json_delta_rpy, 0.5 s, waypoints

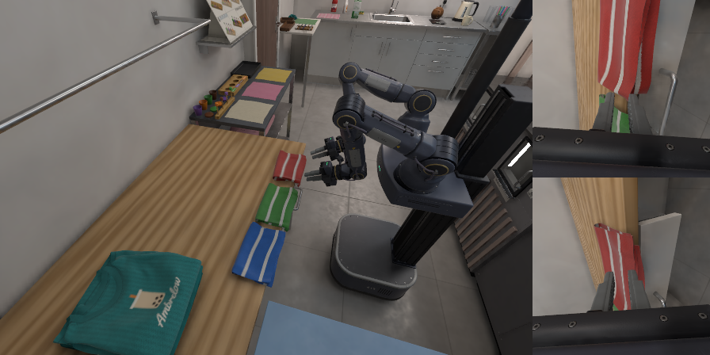R 480 -29 861, 87 24 -43, -44 0 -90, 18. L 480 141 861, 90 -1 -44, -44 0 -90, 18. Base. Camera 435 988 1650, 20 -69 -69, -96 -28 0

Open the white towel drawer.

{"right": {"position": {"x": -0.2, "y": -0.6, "z": 0.4}}, "left": {"position": {"x": -0.3, "y": -0.4, "z": 0.4}}, "base": {"forward": -42.5, "left": 15.5, "turn_left": 0.0}}
